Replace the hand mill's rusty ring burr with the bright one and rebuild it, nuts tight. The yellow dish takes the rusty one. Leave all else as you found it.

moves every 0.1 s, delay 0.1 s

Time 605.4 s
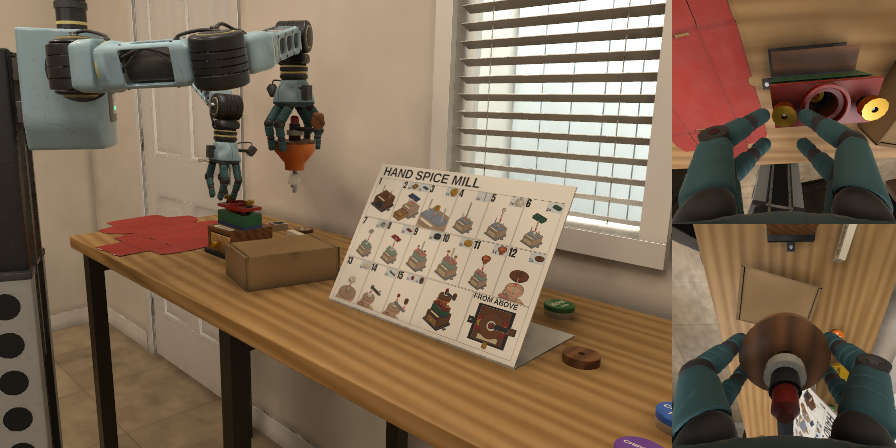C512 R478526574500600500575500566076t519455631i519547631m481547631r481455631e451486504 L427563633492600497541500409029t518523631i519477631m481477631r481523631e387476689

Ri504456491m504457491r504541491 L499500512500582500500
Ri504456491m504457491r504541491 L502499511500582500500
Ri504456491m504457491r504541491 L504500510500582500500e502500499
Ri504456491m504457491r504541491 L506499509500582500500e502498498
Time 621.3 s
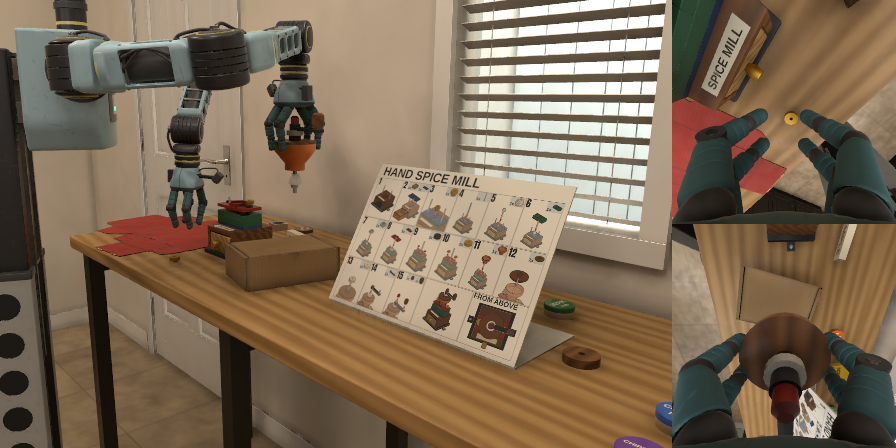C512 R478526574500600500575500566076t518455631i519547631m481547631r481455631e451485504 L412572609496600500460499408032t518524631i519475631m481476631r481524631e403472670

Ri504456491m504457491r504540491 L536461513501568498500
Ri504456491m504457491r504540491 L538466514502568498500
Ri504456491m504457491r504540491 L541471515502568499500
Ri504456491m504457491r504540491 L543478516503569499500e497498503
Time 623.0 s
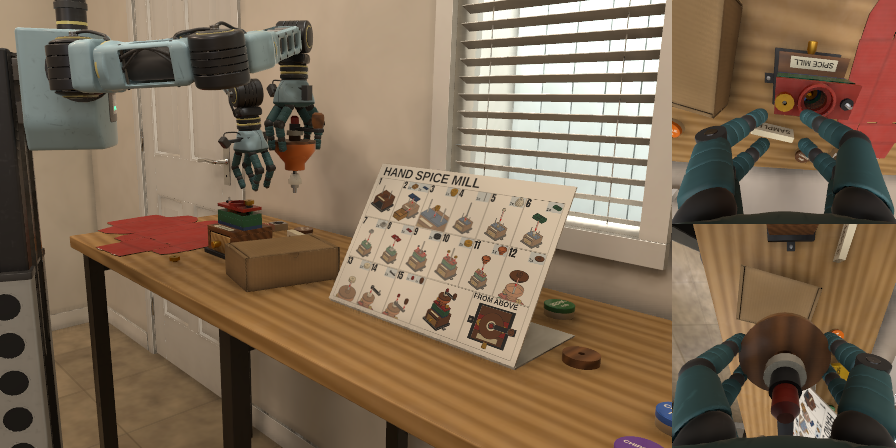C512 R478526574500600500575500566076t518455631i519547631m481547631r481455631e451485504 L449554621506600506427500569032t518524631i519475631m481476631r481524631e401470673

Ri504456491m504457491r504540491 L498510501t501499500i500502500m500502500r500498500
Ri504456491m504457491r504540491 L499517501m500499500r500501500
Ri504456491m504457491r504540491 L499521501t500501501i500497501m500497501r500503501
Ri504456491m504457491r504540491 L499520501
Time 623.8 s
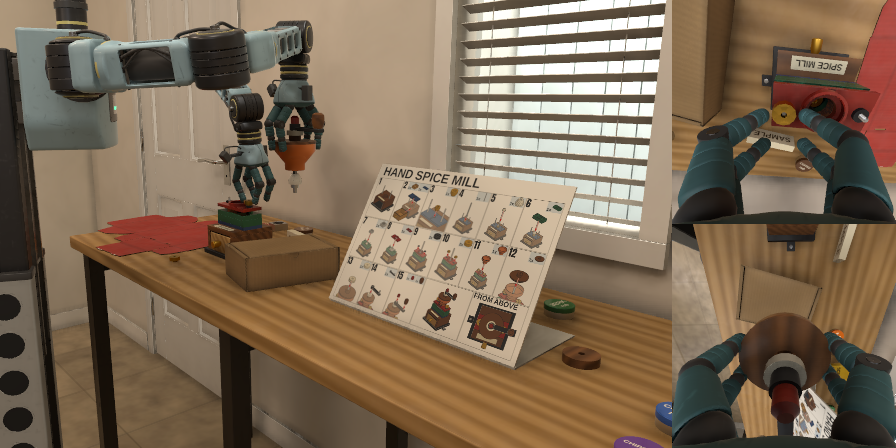C512 R478526574500600500575500566076t518455631i519547631m481547631r481455631e451485504 L449563621506600506427500569030t519523631i519477631m481477631r481523631e403475672

Ri504456491m504457491r504540491
Ri504456491m504457491r504540491
Ri504456491m504457491r504540491 Lt500497500i500503500m500503500r500498500
Ri504456491m504457491r504540491 L498500500500498500500t500495500i500506500m500505500r500495500
Ri504456491m504457491r504540491 L498500501500495500500t500495500m500505500
Ri504456491m504457491r504540491 L496500502500478500500t500495500i500505500m500505500r500495500e502497496
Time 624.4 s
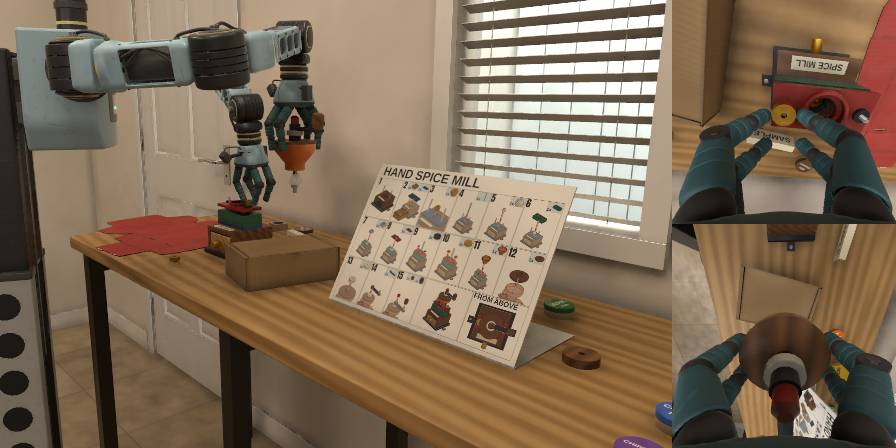C512 R478526574500600500575500566076t518455631i519547631m481547631r481455631e451485504 L449563621506600506426500567023t519520631i519480632m481481631r481520631e403475672

Ri504456491m504457491r504540491 L493500504500456500500t500497499i500505498m500504499r500496499e502494495
Ri504456491m504457491r504540491 L490500504500436500500t500493497i500513495m500510496r500490496e502495495
Ri504456491m504457491r504540491 L488500502500425500500t500488495i500519492m500516493r500484493
Ri504456491m504457491r504540491 L487499500500421500500t500488495i500520492m500516493r500485493
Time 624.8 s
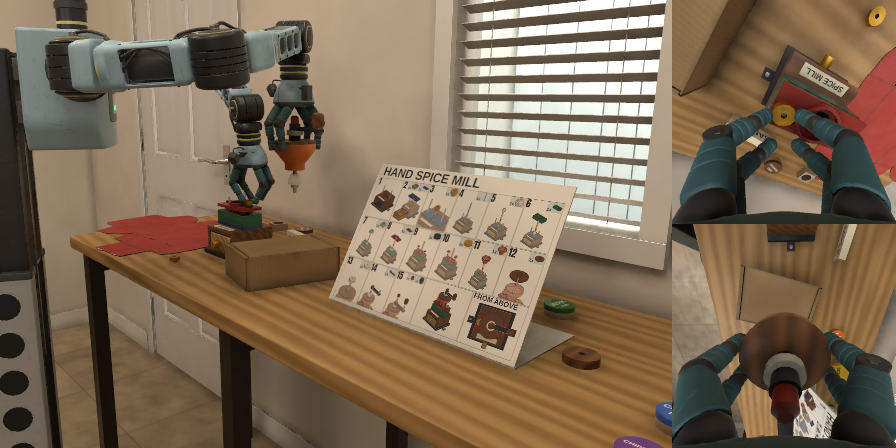C512 R478526574500600500575500566076t518455631i519547631m481547631r481455631e451485504 L447563622501600508401500517019t519518631i519482631m481489628r481511628e403473671

Ri504456491m504457491r504540491 L487499498500420500500t500487495i500520492m500512495r500488495
Ri504456491m504457491r504540491 L487499496500420500500m500507497r500493497e501496497
Ri504456491m504457491r504540491 L489499493501419500500e501494496
Ri504456491m504457491r504540491 L491499491501419500500e502495495
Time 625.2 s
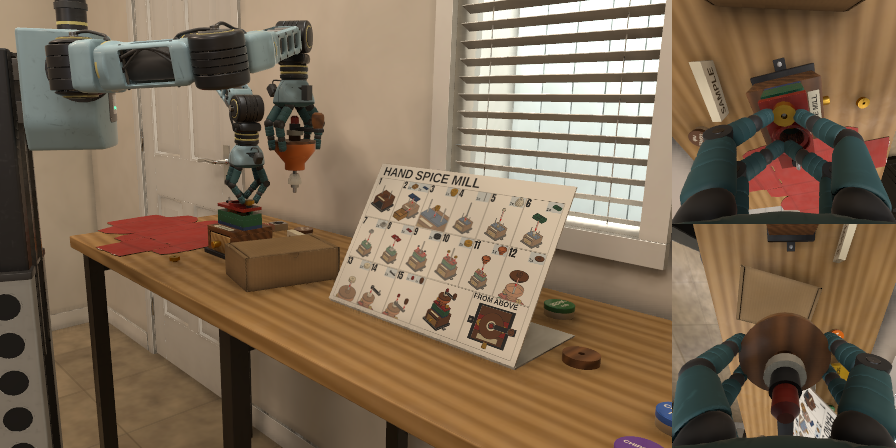C512 R478526574500600500575500566076t518455631i519547631m481547631r481455631e451485504 L443563621494600506424500435018t519517630i519483631m481494626r481506626e403472670

Ri504456491m504457491r504540491 L493499490500419500500e501493495
Ri504456491m504457491r504540491 L495499489500419500500e501494495
Ri504456491m504457491r504540491 L498499488500419500500e501493495
Ri504456491m504457491r504540491 L501499488500419500500e501492494
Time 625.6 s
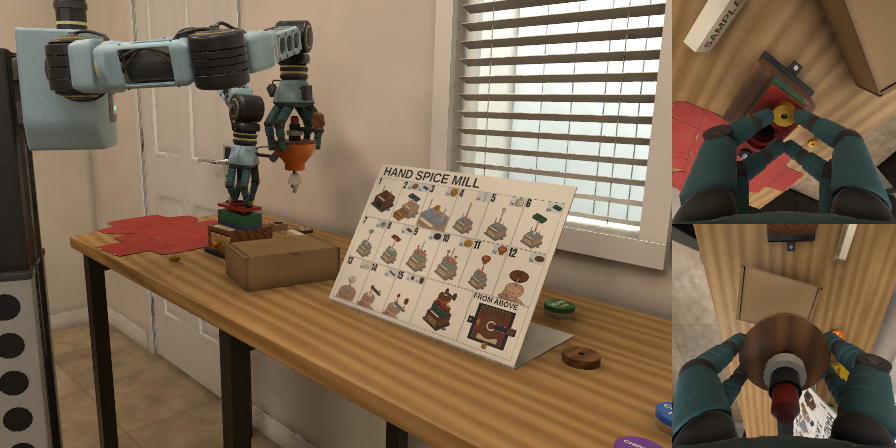C512 R478526574500600500575500566076t518455631i519547631m481547631r481455631e451485504 L442563618491600500503500400018t518517630i519483631m481494626r481506626e403469668

Ri504456491m504457491r504540491 L503499489500420500500
Ri504456491m504457491r504540491 L505499491500420500500
Ri504456491m504457491r504540491 L507499492500420500500
Ri504456491m504457491r504540491 L509499495500419500500e501491492
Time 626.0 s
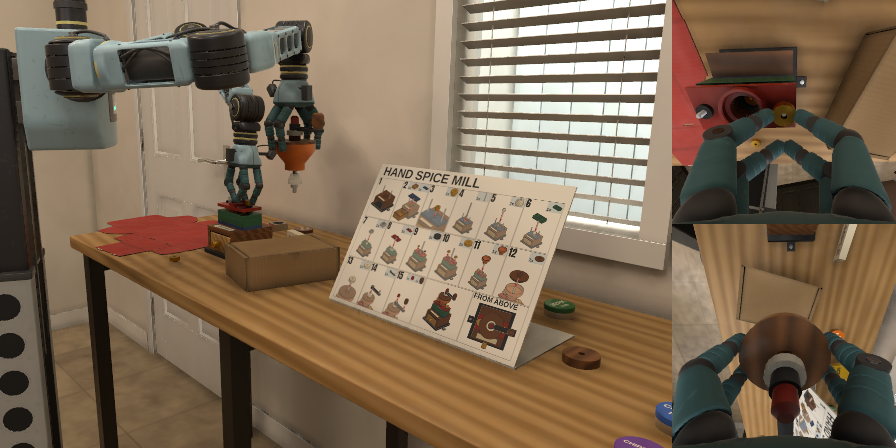C512 R478526574500600500575500566076t518455631i519547631m481547631r481455631e451485504 L443563614495600493579500438018t518517630i519483631m481494626r481506626e404466666

Ri504456491m504457491r504540491 L510499497500419500500e501495495
Ri504456491m504457491r504540491 L510499500500419500500e501499498
Ri504456491m504457491r504540491 L510499502500419500500e501501499
Ri504456491m504457491r504540491 L510499505500419500500e501501499
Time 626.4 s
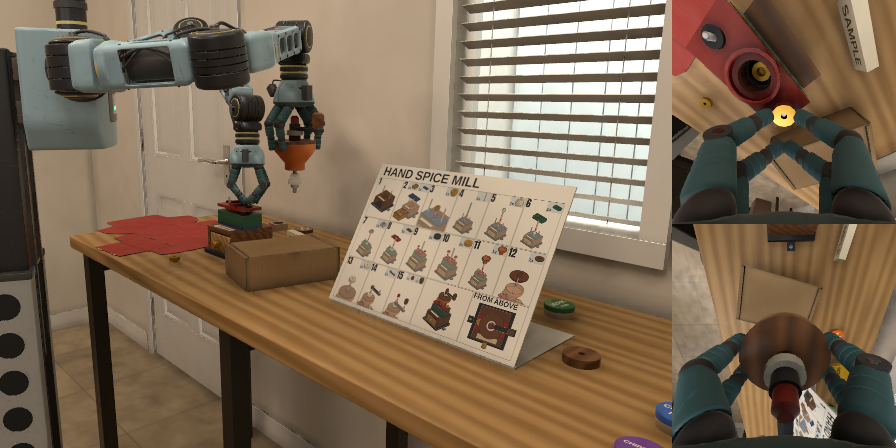C512 R478526574500600500575500566076t518455631i519547631m481547631r481455631e451485504 L447563613501600492598501522018t518517630i519483631m481494626r481506626e404465665

Ri504456491m504457491r504540491 L508499507500419499500e500503502
Ri504456491m504457491r504540491 L506499509500420499500e500503502
Ri504456491m504457491r504540491 L504499511500420500500e501503501
Ri504456491m504457491r504540491 L502499512500419500500e501497496
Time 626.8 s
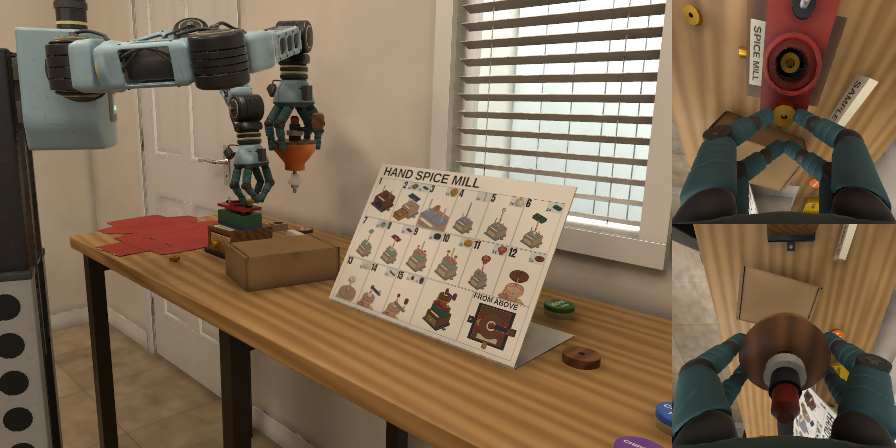C512 R478526574500600500575500566076t518455631i519547631m481547631r481455631e451485504 L450563616507600496545500589018t518517630i519483631m481494626r481506626e404465665

Ri504456491m504457491r504540491 L500499512500420500500
Ri504456491m504457491r504540491 L498499510500437500500
Ri504456491m504457491r504540491 L498499506500461500500
Ri504456491m504457491r504540491 L498499503500482500500
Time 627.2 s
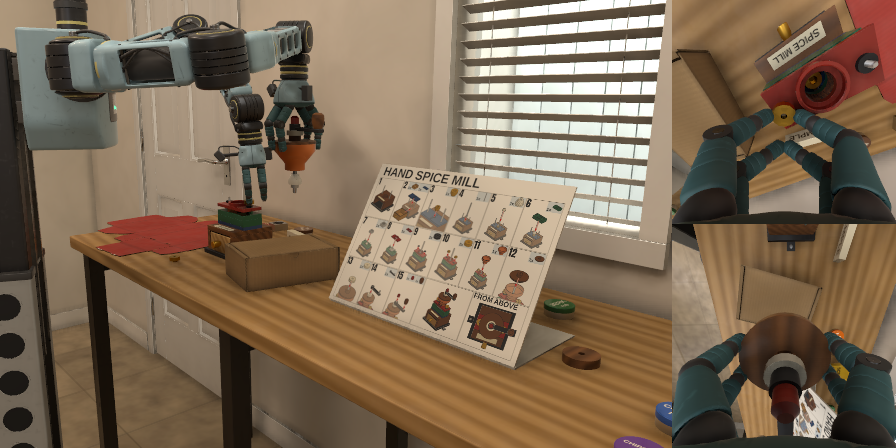C512 R478526574500600500575500566076t518455631i519547631m481547631r481455631e451485504 L451563619508600502474500597018t518517630i519483631m481494626r481506626e404462663

Ri504456491m504457491r504540491
Ri504456491m504457491r504540491
Ri504456491m504457491r504540491
Ri504456491m504457491r504540491
Ri504456491m504457491r504540491
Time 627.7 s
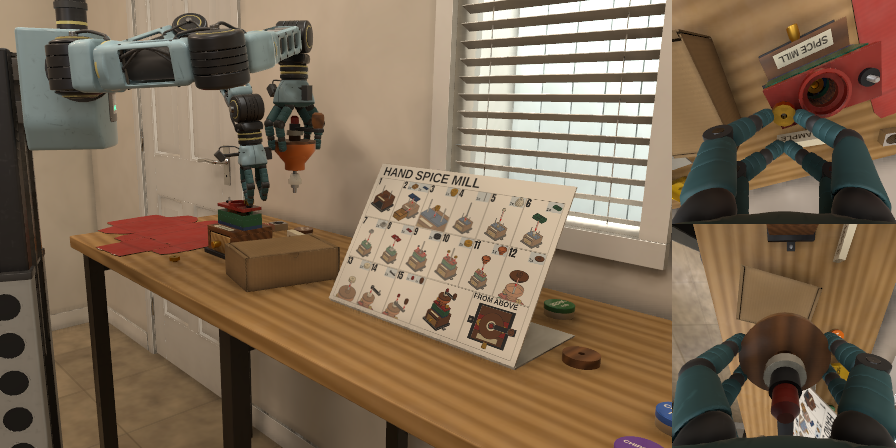C512 R478526574500600500575500566076t518455631i519547631m481547631r481455631e451485504 L451563619508600502469500595018t519517630i519483631m481494626r481506626e404462663

Ri504456491m504457491r504540491 L498499500500501500500t500493498i500512496m500504499r500496499
Ri504456491m504457491r504540491 L498499500500503500500t500499500i500501500m500501500r500499500
Ri504456491m504457491r504540491 L499499498500515500500t500502500i500498500m500498500r500502500
Ri504456491m504457491r504540491 L499499494500538500500t500504500i500496500m500496500r500504500
Ri504456491m504457491r504540491 L499500491500559500500t500504500i500496500m500496500r500504500
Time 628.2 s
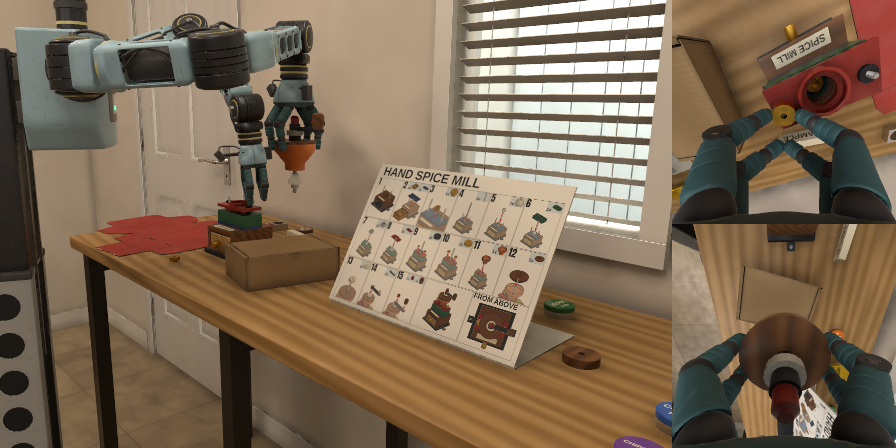C512 R478526574500600500575500566076t518455631i519547631m481547631r481455631e451485504 L451563619508600501483500598023t519519631i519480631m481492627r481508627e404463664

Ri504456491m504457491r504540491 L497500489500573499500
Ri504456491m504457491r504540491 L495500490500578499500i500499500
Ri504456491m504457491r504540491 L492499490500580499500m500492502r500507502
Ri504456491m504457491r504540491 L490499492500581500500i500499500m500490503r500509503
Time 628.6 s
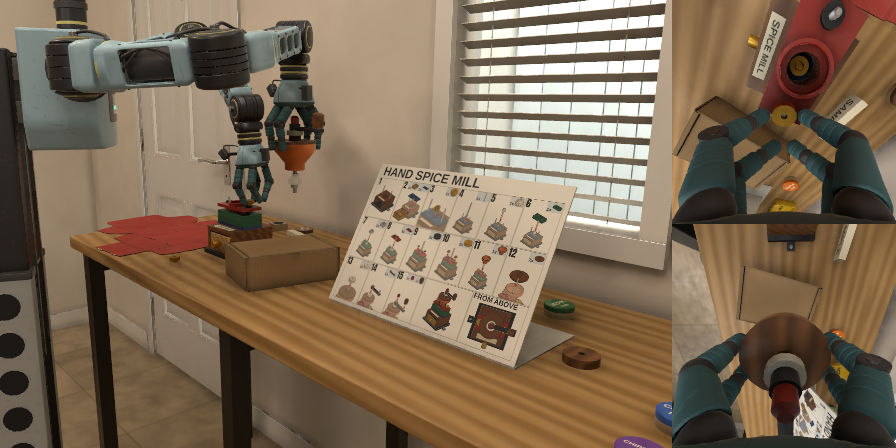C512 R478526574500600500575500566076t518455631i519547631m481547631r481455631e451485504 L450563615507600495560500580028t519522631i519478631m481489627r481512627e403468668

Ri504456491m504457491r504540491 L488499493500582500500m500490503r500510503
Ri504456491m504457491r504540491 L487500496500582500500t500501500m500493502e500514507
Ri504456491m504457491r504540491 L487500498500581500500m500495501r500505501
Ri504456491m504457491r504540491 L487500501500581500500m500497501r500503501
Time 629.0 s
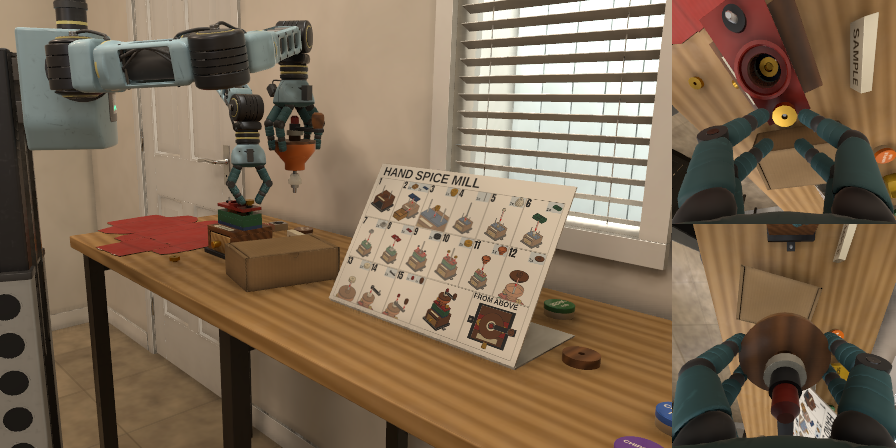C512 R478526574500600500575500566076t518455631i519547631m481547631r481455631e451485504 L446563613500600492600500503030t519523631i519477631m481479630r481521630e403473671

Ri504456491m504457491r504540491 L487499504500581500500
Ri504456491m504457491r504540491 L488499506499581500500
Ri504456491m504457491r504540491 L490499508499581500500
Ri504456491m504457491r504540491 L492500510500581500500e500507502
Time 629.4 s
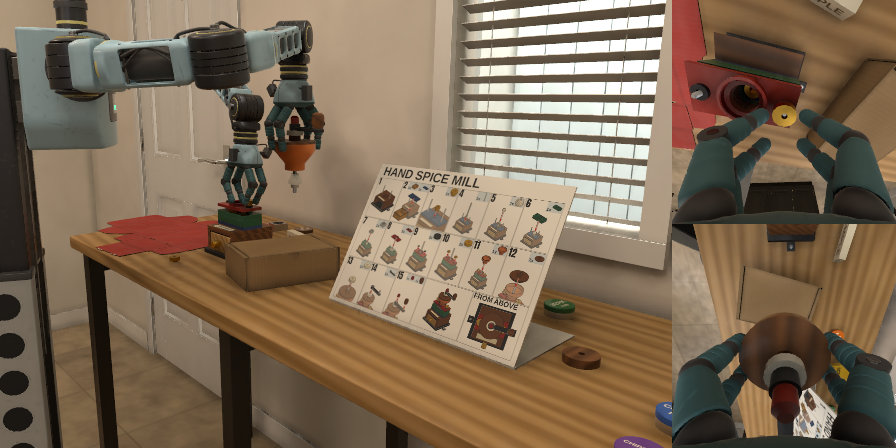C512 R478526574500600500575500566076t518455631i519547631m481547631r481455631e451485504 L443563615494600495566500425030t519523631i519477631m481477631r481523631e403476673

Ri504456491m504457491r504540491 L494499511500581500500e500504501
Ri504456491m504457491r504540491 L496500512500581500500e501502499
Ri504456491m504457491r504540491 L499499512500581500500
Ri504456491m504457491r504540491 L502500512500582500500
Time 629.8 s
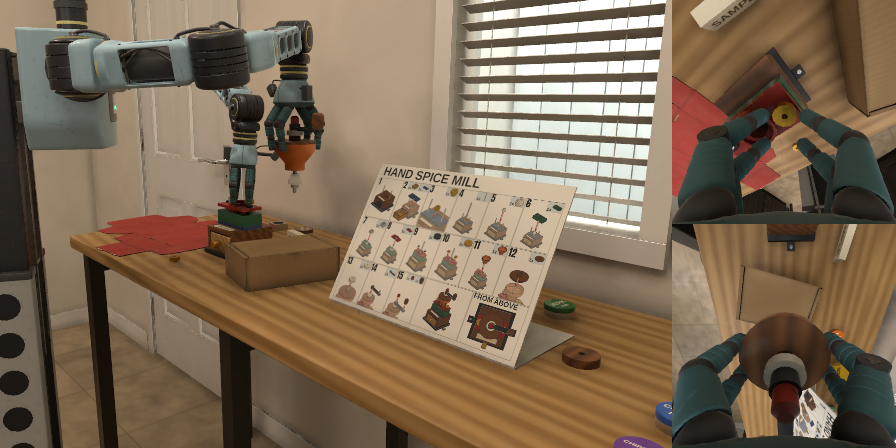C512 R478526574500600500575500566076t518455631i519547631m481547631r481455631e451485504 L442563619492600501483500401030t519523631i519477631m481477631r481523631e403477673

Ri504456491m504457491r504540491 L504499511500582500500
Ri504456491m504457491r504540491 L506499509500581500500
Ri504456491m504457491r504540491 L508499507500581500500
Ri504456491m504457491r504540491 L509499504500581500500e501501499
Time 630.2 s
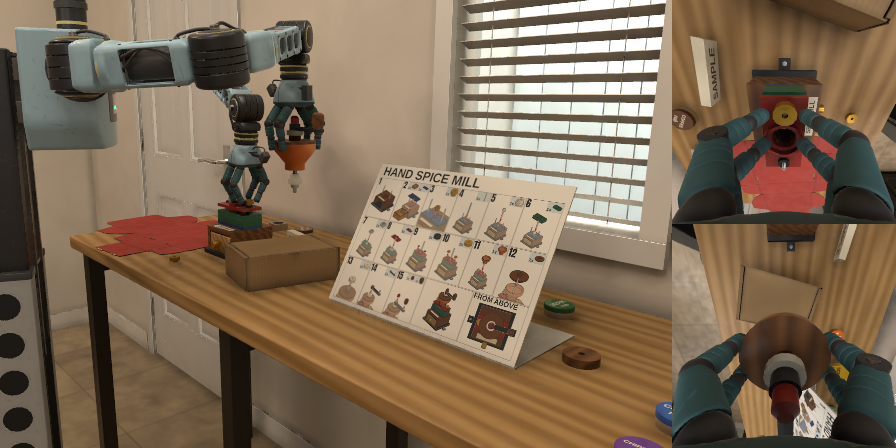C512 R478526574500600500575500566076t518455631i519547631m481547631r481455631e451485504 L444563622496600507413500452030t519523631i519477631m481477631r481523631e402479674

Ri504456491m504457491r504540491 L510500502501581500500e501501499
Ri504456491m504457491r504540491 L510500500501581500500e500500500
Ri504456491m504457491r504540491 L510500497500581500500e501502499
Ri504456491m504457491r504540491 L508499496500570500500
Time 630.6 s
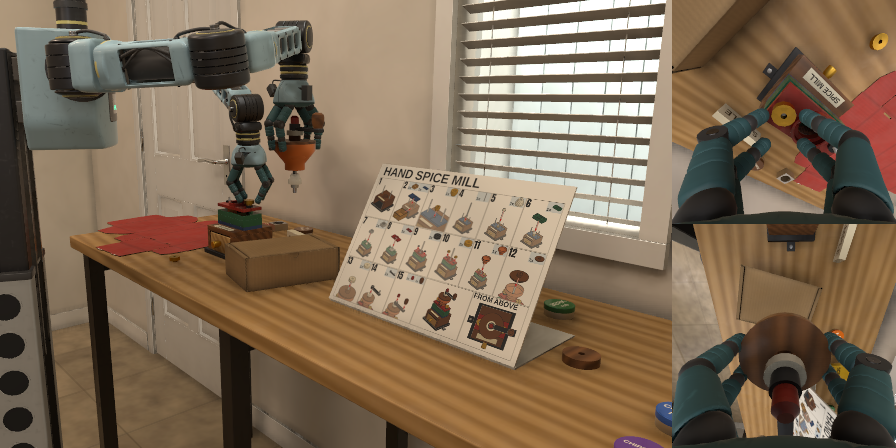C512 R478526574500600500575500566076t518455631i519547631m481547631r481455631e451485504 L448563622503600508407500537030t519523631i519477631m481477631r481523631e402479674

Ri504456491m504457491r504540491 L505499497500547500500
Ri504456491m504457491r504540491
Ri504456491m504457491r504540491
Ri504456491m504457491r504540491
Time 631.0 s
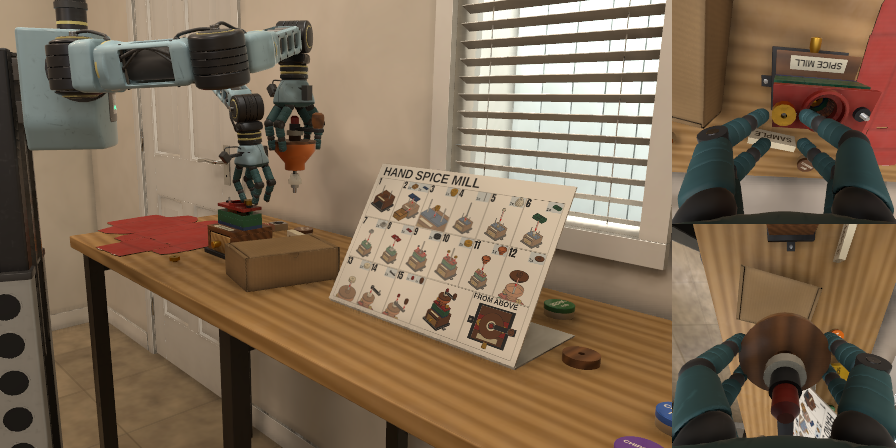C512 R478526574500600500575500566076t518455631i519547631m481547631r481455631e451485504 L450563621506600506430500571030t519523631i519477631m481477631r481523631e402479674

Ri504456491m504457491r504540491
Ri504456491m504457491r504540491 Lt500496500i500505500m500505500r500496500
Ri504456491m504457491r504540491 L498499500500498500500r500495500
Ri504456491m504457491r504540491 L497499501500493500500t500496500i500505500m500505500
Ri504456491m504457491r504540491 L495499502500474500500t500496500i500504500m500504500r500496500
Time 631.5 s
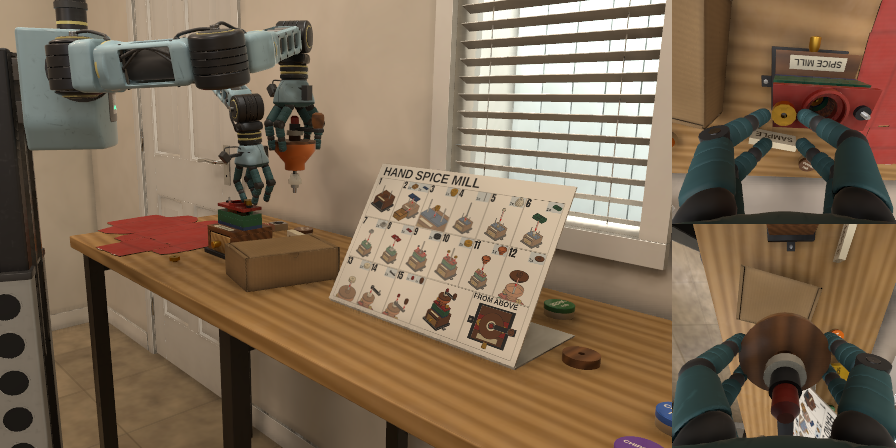C512 R478526574500600500575500566076t518455631i519547631m481547631r481455631e451485504 L450563621506600506429500571024t519520631i519480631m481481631r481520631e402479674

Ri504456491m504457491r504540491 L492500504500451499500t500497499i500506498m500505498r500496498
Ri504456491m504457491r504540491 L489500504500432499500t500494498i500512496m500510497r500491497
Ri504456491m504457491r504540491 L487500503500423500500t500491496i500517493m500514494r500486494e501498498
Ri504456491m504457491r504540491 L486499500500420500500t500490496i500518492m500514494r500486494
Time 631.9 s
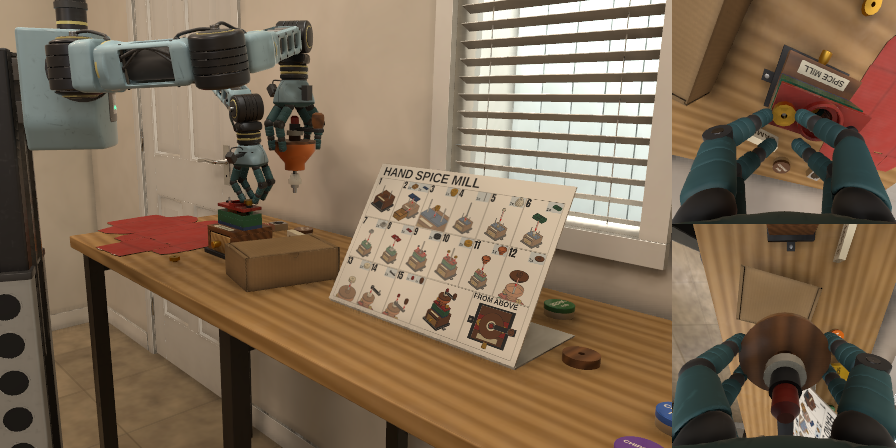C512 R478526574500600500575500566076t518455631i519547631m481547631r481455631e451485504 L448563622502600508404500527020t518518630i519482631m481487629r481514629e402479674

Ri504456491m504457491r504540491 L487499498500419500500t500490496i500518492r500489495
Ri504456491m504457491r504540491 L487499495500419500500r500494497
Ri504456491m504457491r504540491 L489499493500419500500r500495498
Ri504456491m504457491r504540491 L490499491500419500500e501498498
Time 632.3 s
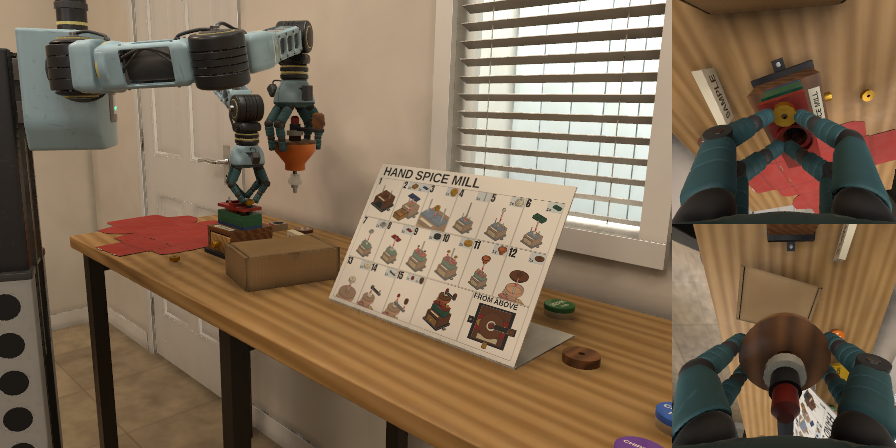C512 R478526574500600500575500566076t518455631i519547631m481547631r481455631e451485504 L444563621495600507418500442019t518518630i519483630m481494626r481507626e402478674

Ri504456491m504457491r504540491 L493499489500419500500
Ri504456491m504457491r504540491 L495499488500419500500
Ri504456491m504457491r504540491 L498499488500419500500
Ri504456491m504457491r504540491 L501499488500419500500
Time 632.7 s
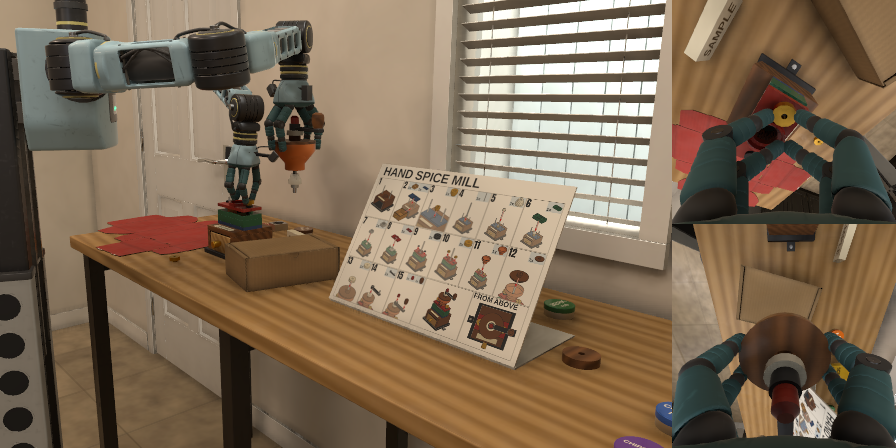C512 R478526574500600500575500566076t518455631i519547631m481547631r481455631e451485504 L442563618492600500493500400019t518518630i519483630m481494626r481507626e403478673

Ri504456491m504457491r504540491 L503499489500419500500e501494497
Ri504456491m504457491r504540491 L506499490500419500500
Ri504456491m504457491r504540491 L507499492500419500500
Ri504456491m504457491r504540491 L509499495500419500500
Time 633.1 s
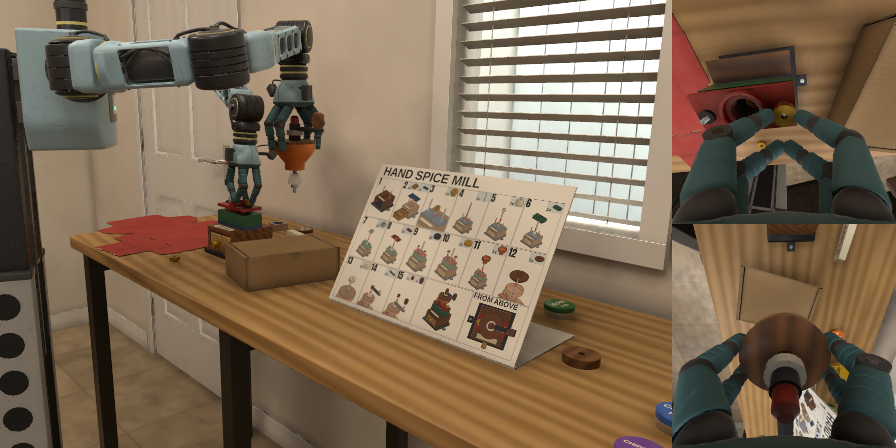C512 R478526574500600500575500566076t518455631i519547631m481547631r481455631e451485504 L443563614494600494573500432019t518518630i519483630m481494626r481507626e403476672

Ri504456491m504457491r504540491 L510499497500418500500
Ri504456491m504457491r504540491 L511499500500418500500e502488492
Ri504456491m504457491r504540491 L511499502500419500500
Ri504456491m504457491r504540491 L510499505500419500500
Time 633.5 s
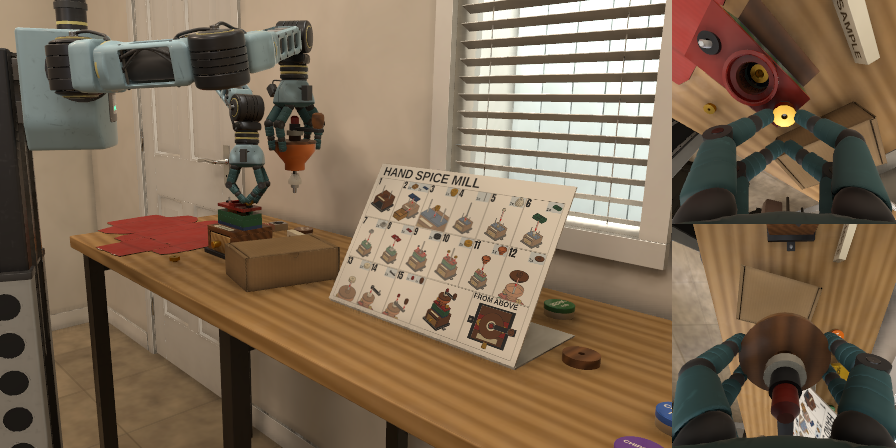C512 R478526574500600500575500566076t518455631i519547631m481547631r481455631e451485504 L447563613501600492599500514019t518518630i519483630m481494626r481507626e403472670

Ri503456491m503457491r504540491 L508498507500419499500
Ri503456491m503457491r504540491 L507499509500419500500
Ri503456491m503457491r504540491 L504499511500419500500
Ri503456491m503457491r503540491 L502499512500419500500e502484486
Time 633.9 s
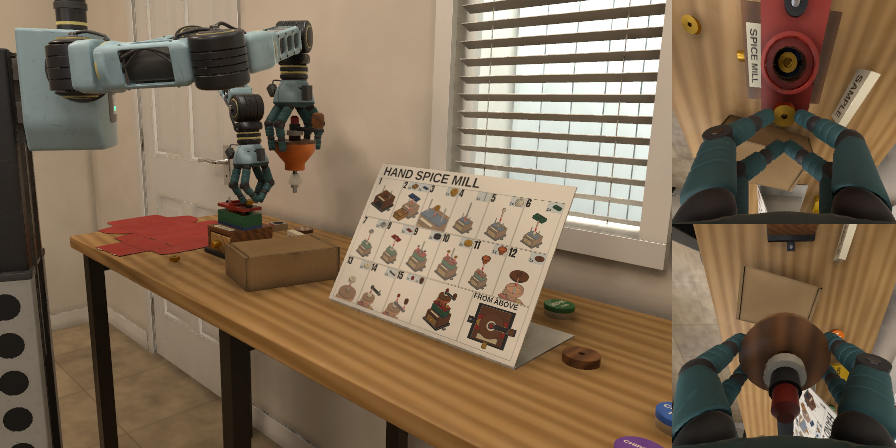C512 R478526574500600500575500566076t518455631i519547631m481547631r481455631e451485504 L450563615507600495552500586019t518518630i519483630m481494626r481507626e403467667

Ri503456491m503457491r503540491 L499499512501421500500
Ri503456491m503457491r503540491 L498499509501441500500
Ri503456491m503457491r503540491 L498499506500465500500
Ri503456491m503457491r503540491
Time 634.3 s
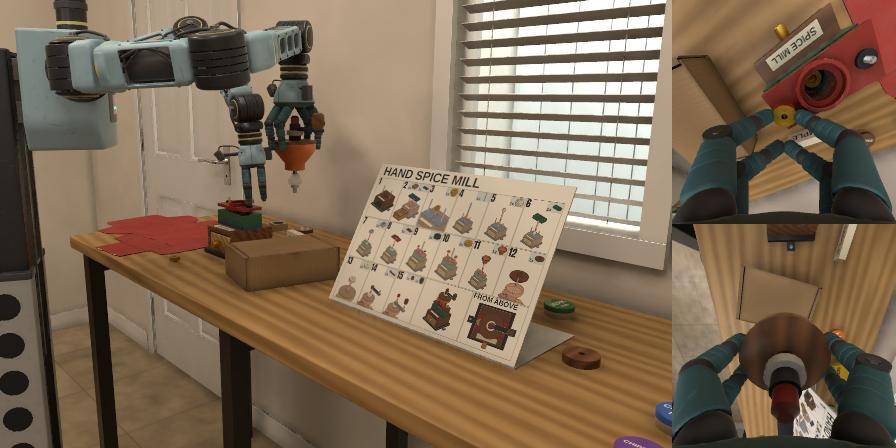C512 R478526574500600500575500566076t518455631i519547631m481547631r481455631e451485504 L451563619508600502476500597019t518518630i519483630m481494626r481507626e404463663

Ri503456491m503457491r503540491
Ri503456491m503457491r503540491
Ri503456491m503457491r503540491
Ri503456491m503457491r503540491 Lt500494499i500510497m500503499r500497499
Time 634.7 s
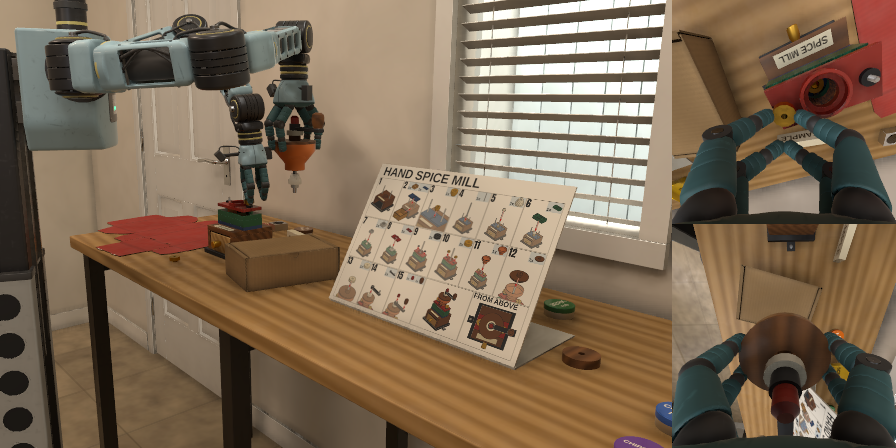C512 R478526574500600500575500566076t518455631i519547631m481547631r481455631e451485504 L451563619507600502469500595019t518518630i519483630m481494626r481507626e404463663

Ri503456491m503457491r503540491 L498499500500503499500t500499500i500501500m500501500r500499500
Ri503456491m503457491r503540491 L499499498500515499500t500502500i500498500m500498500r500502500
Ri503456491m503457491r503540491 L499499495500538500500t500504500i500496500m500496500r500504500
Ri503456491m503457491r503540491 L499499491500559500500
Ri503456491m503457491r503540491 L497500490500573500500
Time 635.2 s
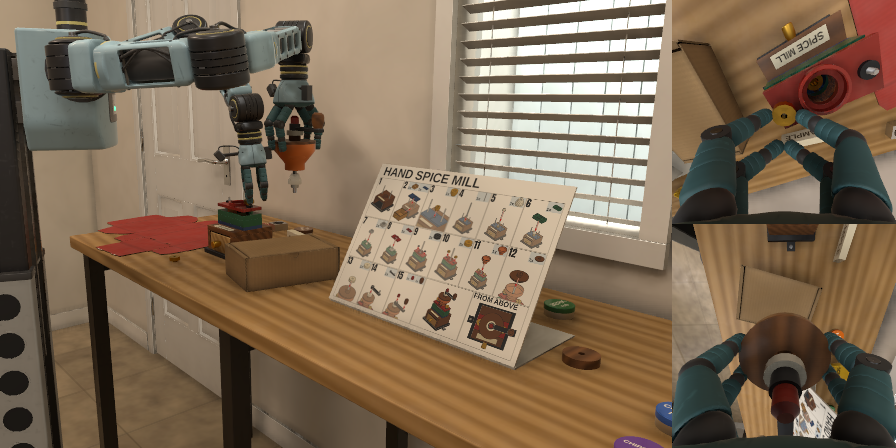C512 R478526574500600500575500566076t518455631i519547631m481547631r481455631e451485504 L451563618508600501491500600025t518521630i519480631m481492627r481509627e404465665

Ri503456491m503457491r503540491 L495499489500579500500t500499500m500494501r500505501
Ri503456491m503457491r503540491 L492500490500581500500t500500501i500499500m500491503r500508503
Ri503456491m503457491r503540491 L490499492500581499500m500490503r500509503
Ri503456491m503457491r503540491 L488500494500581499500t500502500i500499500m500491503r500508503e499514509
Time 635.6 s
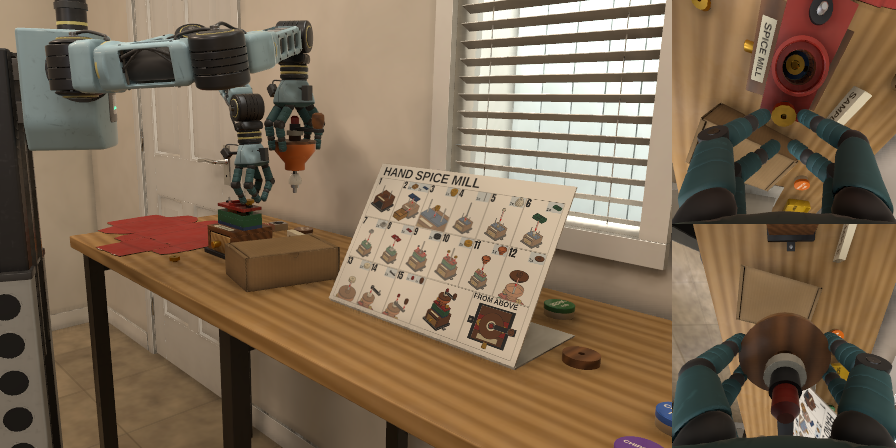C512 R478526574500600500575500566076t518455631i519547631m481547631r481455631e451485504 L450563615505600494569500572027t518521631i519478631m481485628r481515628e403470669

Ri503456491m503457491r503540491 L487500496500581500500t500501500r500506502e499513508
Ri503456491m503457491r503540491 L487500498500581500500m500496501r500504501e500511505
Ri503456491m503457491r503540491 L487499501500581500500r500503501
Ri503456491m503457491r503540491 L487499503499581500500
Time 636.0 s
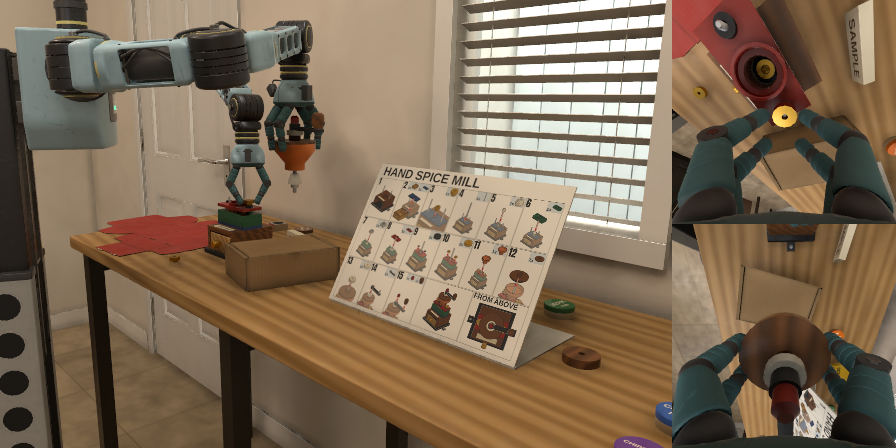C512 R478526574500600500575500566076t518455631i519547631m481547631r481455631e451485504 L446563613499600492600500492029t518523631i519477631m481478631r481521631e403474671

Ri503456491m503457491r503540491 L488499506500581500500
Ri503456491m503457491r503540491 L489500508500581500500
Ri503456491m503457491r503540491 L491500510500581500500
Ri503456491m503457491r503540491 L494499511500581500500e500507502
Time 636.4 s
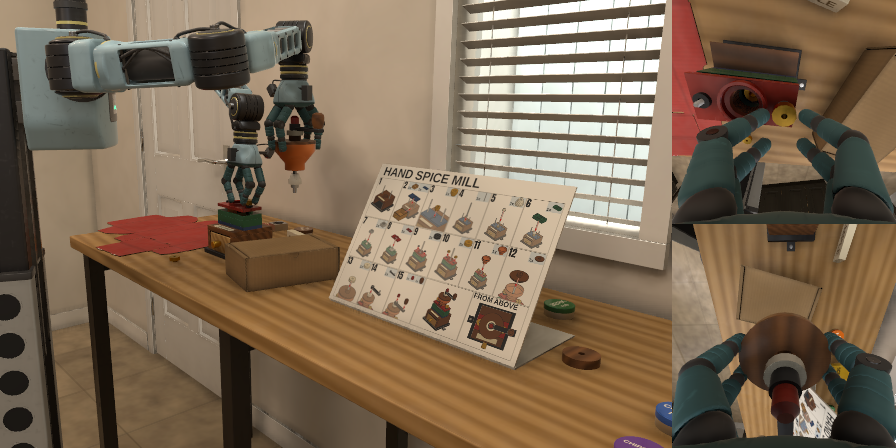C512 R478526574500600500575500566076t518455631i519547631m481547631r481455631e451485504 L443563615493600496557500418029t518523631i519477631m481478631r481523631e402477673

Ri503456491m503457491r503540491 L497499512500581500500e501505500
Ri503456491m503458491r503540491 L499499512500581500500e501502499
Ri503456491m503458491r503540491 L502499511500581501500
Ri503456491m503457491r503540491 L504499510500581500500
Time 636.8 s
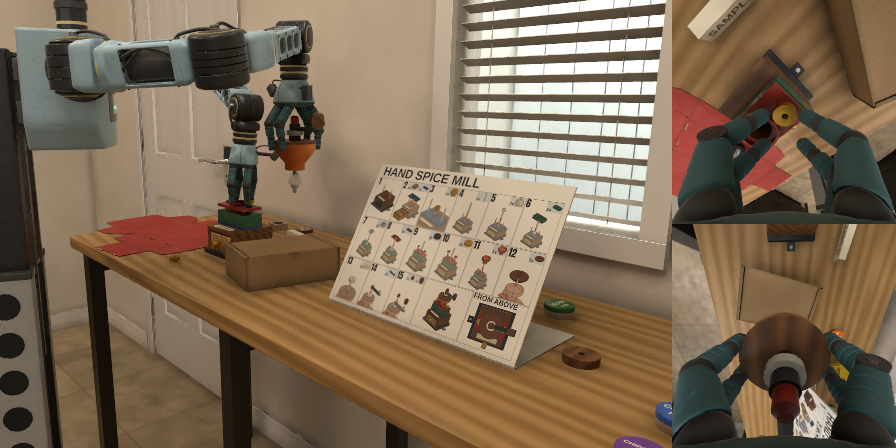C512 R478526574500600500575500566076t518455631i519547631m481547631r481455631e451485504 L442563619492600502472500404029t518523631i519477631m481478631r481523631e402478673

Ri503456491m503457491r503540491 L506500509500581500500
Ri503456491m503457491r503540491 L508500507500581500500
Ri503456491m503458491r503540491 L509500505500581500500e501501499
Ri503456491m503458491r503540491 L510499503500581500500
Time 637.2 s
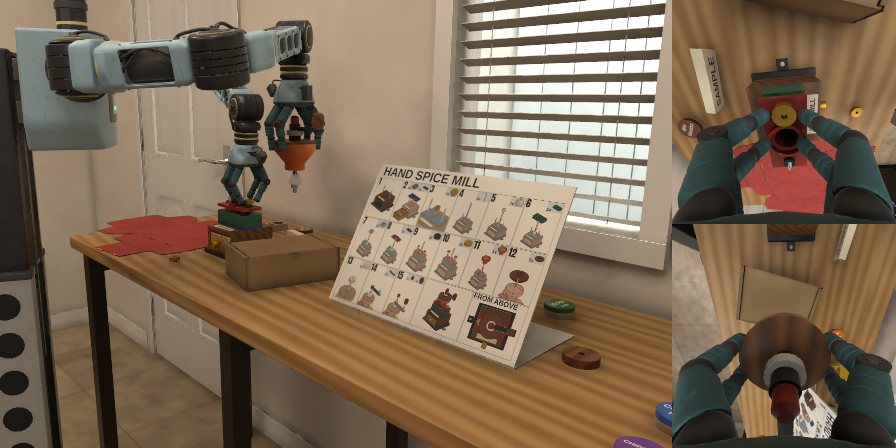C512 R478526574500600500575500566076t518455631i519547631m481547631r481455631e451485504 L445563622497600507408500461029t518523631i519477631m481478631r481523631e402479674

Ri503456491m503458491r503540491 L511499500500582500500
Ri503456491m503457491r503540491 L510499497500582500500
Ri503456491m503457491r503540491 L508500496500570500500
Ri503456491m503458491r503540491 L504500497500546499500
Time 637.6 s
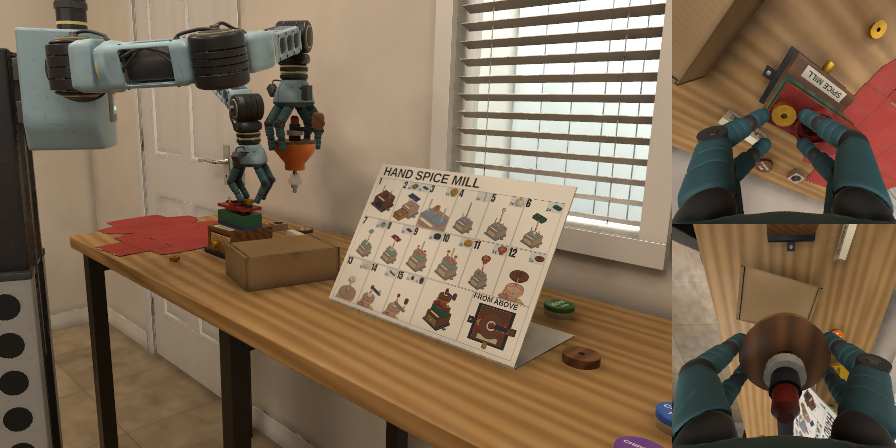C512 R478526574500600500575500566076t518455631i519547631m481547631r481455631e451485504 L448563622503600507412500547029t518523631i519477631m481478631r481523631e402479674

Ri503456491m503458491r503540491 L502499498500524499500
Ri503456491m503458491r503540491
Ri503456491m503457491r503540491
Ri503456491m503457491r503540491 L498499500500500500500
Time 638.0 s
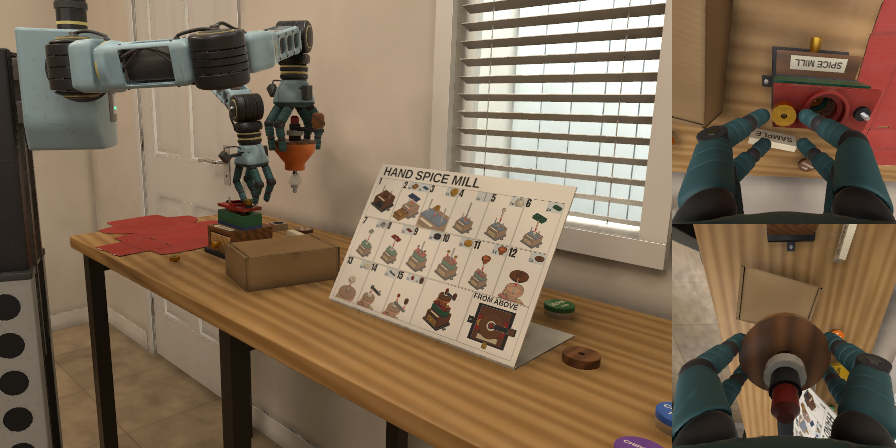C512 R478526574500600500575500566076t518455631i519547631m481547631r481455631e451485504 L450563621506600506430500571029t518523631i519477631m481478631r481523631e402480674

Ri503456491m503458491r503540491
Ri503456491m503458491r503540491
Ri503456491m503458491r503540491 L498500501500499500500t500495500i500504500m500504500r500495500
Ri503456491m503458491r503540491 L498500501500497500500
Ri503456491m503458491r503540491 L497500502500485500500i500504500r500495500
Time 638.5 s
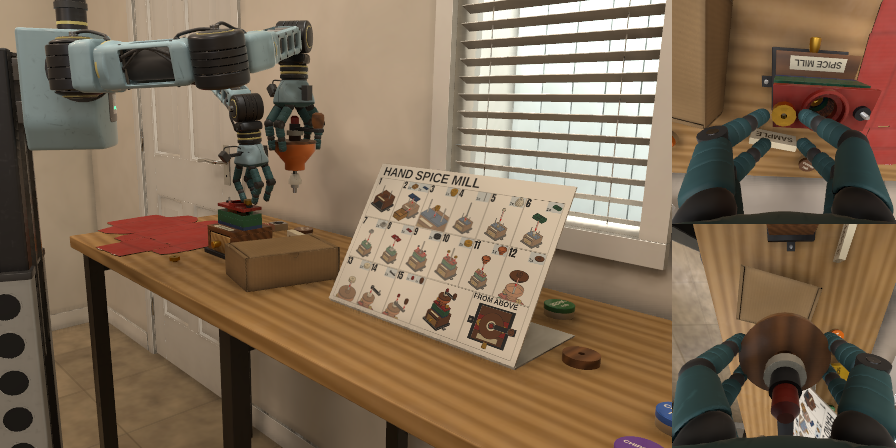C512 R478526574500600500575500566076t518455631i519547631m481547631r481455631e451485504 L449563621506600506430500571026t518521631i519479631m481479631r481521631e402480674

Ri503456491m503458491r503540491 L494500503500462500500t501500500i500499500m500504500r500496500e501497498
Ri503456491m503458491r503540491 L491500504500441500500t500497499i500504499r500496499e502495496
Ri503456491m503458491r503540491 L488499503500427500500t500493497i500511496m500509497r500490496e502495496
Ri503456491m503458491r503540491 L487499502501421500500t500487495i500519493m500516493r500483492e502499497
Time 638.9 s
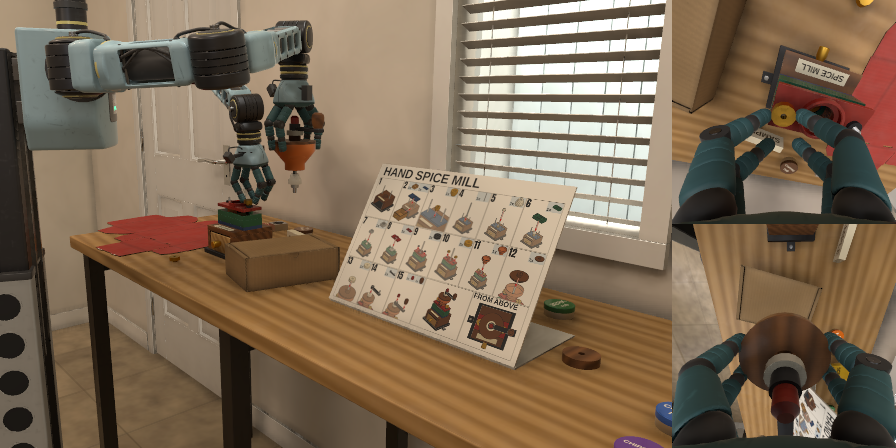C512 R478526574500600500575500566076t518455631i519547631m481547631r481455631e451485504 L448563622503600507407500537022t519519631i519480631m481483631r481516631e402478674

Ri503456491m503458491r503540491 L486499499501419500500t500487495i500519493m500516493r500484493e501500499
Ri503456491m503458491r503540491 L487499496500419500500i500519493e501501499
Ri503456491m503458491r503540491 L488499494500419500500m500506498r500494498e501501499
Ri503456491m503458491r503540491 L490499492500419500500e500500500
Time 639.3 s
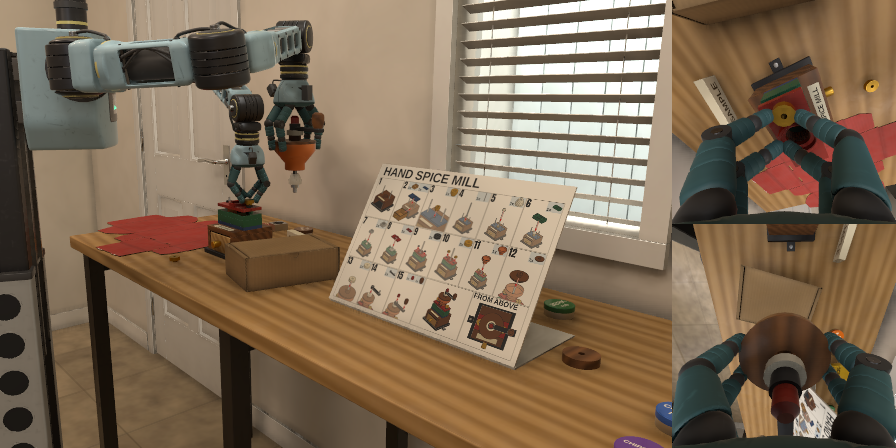C512 R478526574500600500575500566076t518455631i519547631m481547631r481455631e451485504 L444563622496600507412500452019t518517630i519482630m481493626r481505626e402478674

Ri503456491m503458491r503540491 L492499490500419500500e501498498
Ri503456491m503458491r503540491 L494499489500419500500e501498498
Ri503456491m503458491r503540491 L497499488500419500500
Ri503456491m503458491r503540491 L500499488500419500500
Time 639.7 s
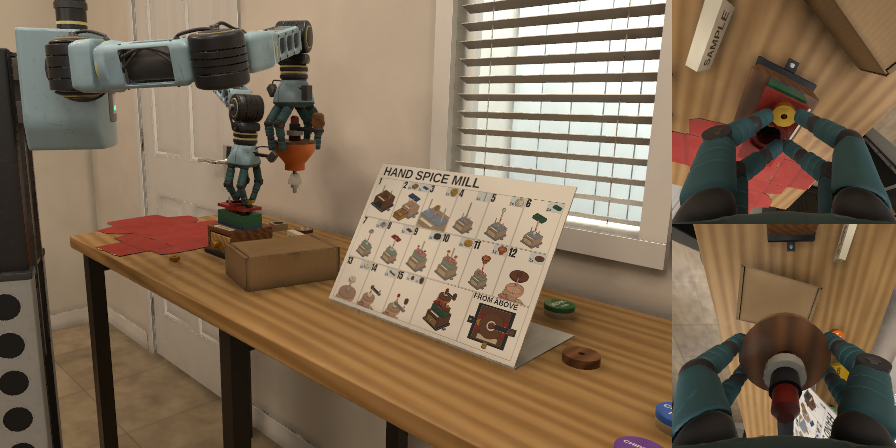C512 R478526574500600500575500566076t518455631i519547631m481547631r481455631e451485504 L442563619492600501482500402019t518517630i519482630m481493627r481505627e403478673

Ri503456491m503458491r503540491 L502499489500418500500
Ri503456491m503458491r503540491 L505499490500418500500
Ri503456491m503458491r503540491 L507499492500418500500e502493495
Ri503456491m503458491r503540491 L508499494500419500500
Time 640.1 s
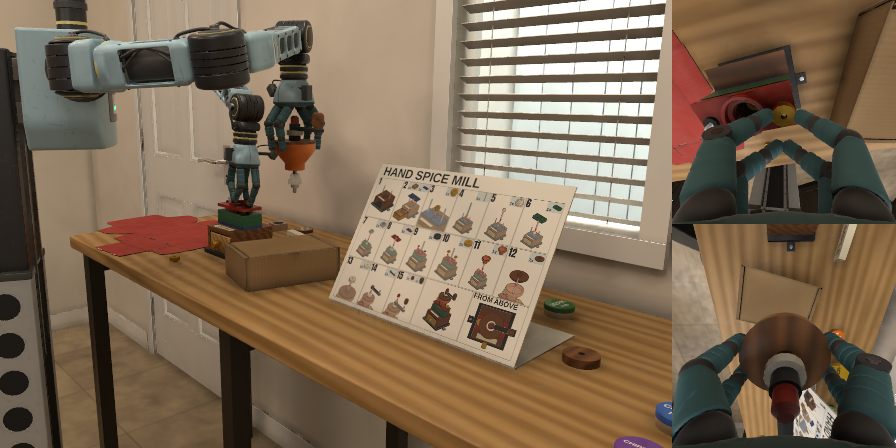C512 R478526574500600500575500566076t518455631i519547631m481547631r481455631e451485504 L443563615493600494565500424019t518517630i519482630m481493627r481505627e403476673

Ri503456491m503458491r503540491 L510499496500419500500
Ri503456491m503458491r503540491 L510499499500419500500
Ri503456491m503458491r503540491 L510499501500419500500
Ri503456491m503458491r503540491 L510499504500419500500
